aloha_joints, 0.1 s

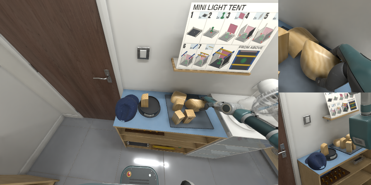R joints 30 75 -54 81 87 -21 5, 550 -456 94, 14 17 -98, 99 -7 13, 52, tips 16 17 124, 20 87 129, 3 81 125, -12 85 122, -27 86 109. Torso joints 838. Base. Camera 132 -4 707, 66 3 -75, 4 -100 0
[0.530, 1.303, -0.937, 1.410, 1.511, -0.362, 0.083, 0.54, 0.016, 0.017, 0.124, 0.020, 0.087, 0.129, 0.003, 0.081, 0.125, -0.012, 0.085, 0.122, -0.027, 0.086, 0.109, 0.838, 0.000, 0.000, 0.000]

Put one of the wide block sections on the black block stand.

[0.536, 1.323, -0.930, 1.433, 1.506, -0.372, 0.100, 0.39, 0.019, 0.055, 0.112, 0.020, 0.081, 0.129, 0.004, 0.060, 0.120, -0.012, 0.083, 0.122, -0.027, 0.085, 0.109, 0.838, 0.000, 0.000, 0.000]
